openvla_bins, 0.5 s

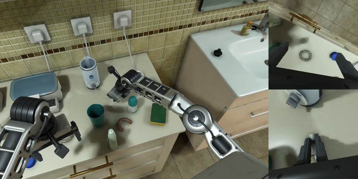R -106 24 913, -45 30 84, 52 -68 52, 11. L -227 173 581, -2 60 80, -85 41 -33, 110. Camera 763, 2 -60 -80

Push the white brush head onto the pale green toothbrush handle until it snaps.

130 120 112 128 128 128 0 128 128 128 128 128 128 255
